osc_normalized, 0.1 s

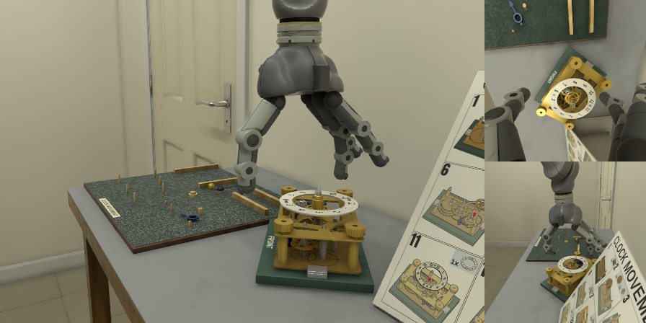R 601 31 121, 4 2 -100, 100 -9 3, 132, tips 0 -79 176, 30 125 157, 0 77 178, -30 124 157. Base. Camera 267 -438 267, 45 86 -22, 89 -46 1

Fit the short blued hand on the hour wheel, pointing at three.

[-0.014, 0.022, -0.003, -0.001, -0.003, 0.101, -0.73, 0.000, 0.000, 0.000, 0.000, 0.000, 0.000, 0.000, 0.000, 0.000, 0.000, 0.000, 0.000, 0.000, 0.000, 0.000]
